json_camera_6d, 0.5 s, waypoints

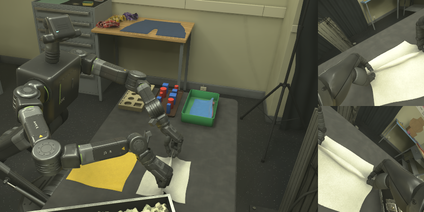R 12 312 1196, -5 85 52, 97 17 -19, 0, tips 14 40 125, 16 54 126, 6 45 63, -10 43 56, -22 42 51. L 58 219 1353, -11 95 30, -97 -17 19, 0, tips 16 -41 122, 17 -56 123, 7 -45 63, -10 -43 56, -22 -42 51. Base. Camera 932, 4 -86 -51
{"right": {"position": [0.012, 0.312, 1.196], "rotation": [0.252, -0.495, 0.831, 0.966, 0.175, -0.189], "gripper": 0.000, "thumb": [0.014, 0.040, 0.125], "index": [0.016, 0.054, 0.126], "middle": [0.006, 0.045, 0.063], "ring": [-0.010, 0.043, 0.056], "little": [-0.022, 0.042, 0.051]}, "left": {"position": [0.058, 0.219, 1.353], "rotation": [-0.228, 0.267, -0.936, -0.968, -0.168, 0.188], "gripper": 0.000, "thumb": [0.016, -0.041, 0.122], "index": [0.017, -0.056, 0.123], "middle": [0.007, -0.045, 0.063], "ring": [-0.010, -0.043, 0.056], "little": [-0.022, -0.042, 0.051]}, "base": [0.000, 0.000, 0.000]}

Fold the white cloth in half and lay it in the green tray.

{"right": {"position": [0.013, 0.307, 1.193], "rotation": [0.252, -0.495, 0.831, 0.966, 0.176, -0.188], "gripper": 0.000, "thumb": [0.016, 0.059, 0.119], "index": [0.019, 0.036, 0.119], "middle": [0.006, 0.045, 0.063], "ring": [-0.010, 0.044, 0.055], "little": [-0.021, 0.041, 0.051]}, "left": {"position": [0.058, 0.214, 1.350], "rotation": [-0.228, 0.267, -0.936, -0.968, -0.169, 0.188], "gripper": 0.000, "thumb": [0.016, -0.048, 0.120], "index": [0.018, -0.050, 0.121], "middle": [0.007, -0.045, 0.062], "ring": [-0.011, -0.042, 0.056], "little": [-0.022, -0.042, 0.051]}, "base": [0.000, 0.000, 0.000]}
